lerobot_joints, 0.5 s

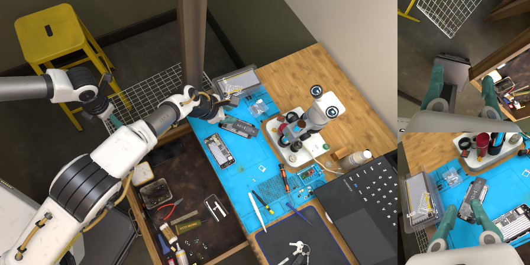R joints 18 51 14 74 -69 38 -93, 654 -355 72, 46 -52 -72, -75 -67 0, 25. L joints -29 33 0 92 0 55 29, 458 -43 68, 0 0 -100, 0 -100 0, 72. Torso joints 458. Camera 311 -432 799, 31 16 -94, 50 -87 1
{"right_j1.pos": 17.6, "right_j2.pos": 50.5, "right_j3.pos": 14.3, "right_j4.pos": 73.7, "right_j5.pos": -69.0, "right_j6.pos": 38.2, "right_j7.pos": -93.2, "right_grip.pos": 35, "left_j1.pos": -28.8, "left_j2.pos": 33.2, "left_j3.pos": 0.4, "left_j4.pos": 91.7, "left_j5.pos": -0.3, "left_j6.pos": 55.0, "left_j7.pos": 29.4, "left_grip.pos": 100, "t1.pos": 457.7}

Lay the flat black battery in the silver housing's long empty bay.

{"right_j1.pos": 15.5, "right_j2.pos": 54.8, "right_j3.pos": 10.8, "right_j4.pos": 73.8, "right_j5.pos": -72.8, "right_j6.pos": 34.8, "right_j7.pos": -86.9, "right_grip.pos": 35, "left_j1.pos": -28.8, "left_j2.pos": 33.2, "left_j3.pos": 0.4, "left_j4.pos": 91.8, "left_j5.pos": -0.3, "left_j6.pos": 55.0, "left_j7.pos": 29.4, "left_grip.pos": 100, "t1.pos": 457.7}
